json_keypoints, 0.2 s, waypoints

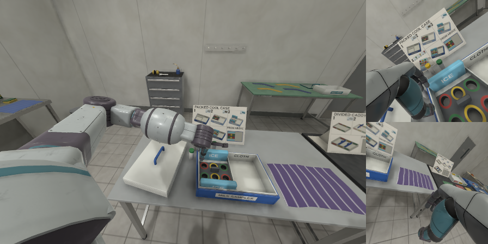R 460 -424 232, 1 1 -100, 100 0 1, 60, tips 22 18 153, 30 98 155, 6 98 155. L 601 279 150, -1 1 -100, -84 -54 1, 49, tips 21 -23 153, 30 -93 155, 5 -93 154. Base. Head 39 34. Camera 151 55 698, 65 52 -56, 63 -78 0
{"right": {"points": [459.4, -425.1, 351.6, 420.1, -424.5, 231.4, 500.2, -424.4, 231.9], "thumb": [21.7, 17.7, 153.5], "index": [29.7, 98.4, 154.9], "middle": [5.9, 98.2, 154.5]}, "left": {"points": [602.9, 277.6, 269.9, 572.1, 260.0, 150.1, 630.2, 297.5, 149.6], "thumb": [21.1, -23.2, 153.0], "index": [30.2, -92.7, 154.5], "middle": [5.4, -92.9, 154.2]}, "base": [0.0, 0.0, 0.000], "head": [0.678, 0.589]}

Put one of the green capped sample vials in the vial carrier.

{"right": {"points": [459.6, -424.4, 351.9, 420.4, -424.0, 231.7, 500.0, -423.9, 232.1], "thumb": [21.7, 17.9, 153.4], "index": [29.7, 98.7, 154.9], "middle": [5.9, 98.5, 154.5]}, "left": {"points": [622.3, 325.3, 268.9, 593.2, 307.3, 148.8, 651.1, 345.3, 149.0], "thumb": [21.3, -23.5, 153.0], "middle": [5.4, -93.0, 154.2]}, "base": [-0.2, 0.0, 0.000]}
